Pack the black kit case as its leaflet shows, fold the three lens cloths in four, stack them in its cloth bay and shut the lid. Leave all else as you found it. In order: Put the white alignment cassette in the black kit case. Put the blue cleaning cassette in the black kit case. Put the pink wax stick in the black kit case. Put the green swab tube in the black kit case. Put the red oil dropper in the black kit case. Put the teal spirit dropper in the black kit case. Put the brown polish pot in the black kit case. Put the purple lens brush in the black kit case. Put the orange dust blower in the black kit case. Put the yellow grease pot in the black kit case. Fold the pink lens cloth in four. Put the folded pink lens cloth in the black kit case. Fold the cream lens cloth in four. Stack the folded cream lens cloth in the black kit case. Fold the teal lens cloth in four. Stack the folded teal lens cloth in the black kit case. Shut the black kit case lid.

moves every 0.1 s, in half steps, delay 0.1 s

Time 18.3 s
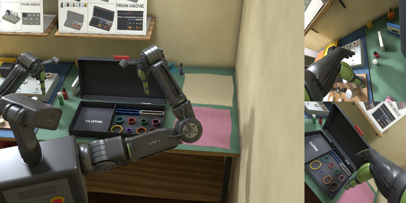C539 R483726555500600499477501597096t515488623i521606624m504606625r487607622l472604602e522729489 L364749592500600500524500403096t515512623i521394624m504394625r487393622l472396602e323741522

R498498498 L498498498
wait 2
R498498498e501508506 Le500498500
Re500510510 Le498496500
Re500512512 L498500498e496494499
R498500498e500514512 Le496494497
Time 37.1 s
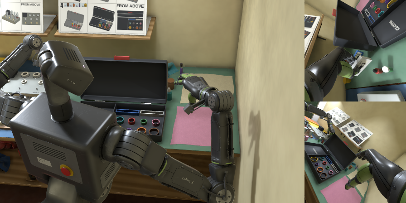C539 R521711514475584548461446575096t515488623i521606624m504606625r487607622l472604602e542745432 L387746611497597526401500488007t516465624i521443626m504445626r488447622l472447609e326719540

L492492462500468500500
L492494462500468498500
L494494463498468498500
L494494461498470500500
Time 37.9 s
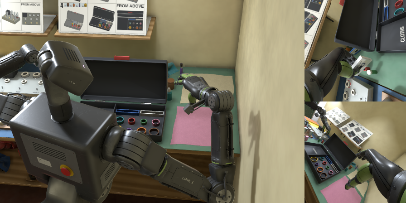C539 R521711514475584548461446575096t515488623i521606624m504606625r487607622l472604602e542745432 L383744595486597521417500444007t516465624i521443626m504445625r487447621l472447609e312705526

L518496462498468500500
L534498463500468502500
L551498461500468502500
L563498461500468500500
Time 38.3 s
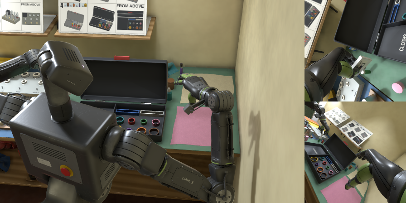C539 R521711514475584548461446575096t515488623i521606624m504606625r487607622l472604602e542745432 L388744587481597517432500426007t516465624i521443626m504445625r487447621l472447609e312706527

L568498464500468500500
L570498465500470500500
L574498469500474500500t497483494
R500500498502500500500 L577500472500480502500e606540561
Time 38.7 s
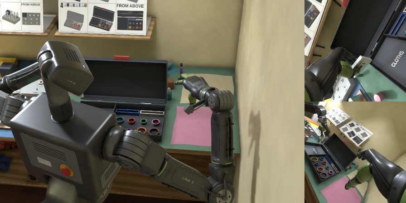C539 R521711514475584548461446575096t515488623i521606624m504606625r487607622l472604602e542745432 L403744580478597513451500413007t516465624i521443626m504445625r487447621l472447609e328723540

L581502476498486502500e598512556
L584502483500490500500e589484553
L585502485500492500500e583468550
L585504485500494500500e582460543
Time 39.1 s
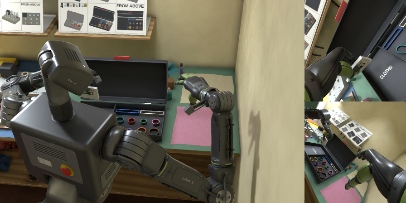C539 R521711514475584549462445574096t515488623i521606624m504606625r487607622l472604602e542745432 L421745575477597510460500408007t515465624i521443626m504445626r487447622l472447609e349726552

L585504487500494500500e581454537
L585504487500494500500e582452531
L587504487500494500500e589450524
L587504486500494500500e590442518
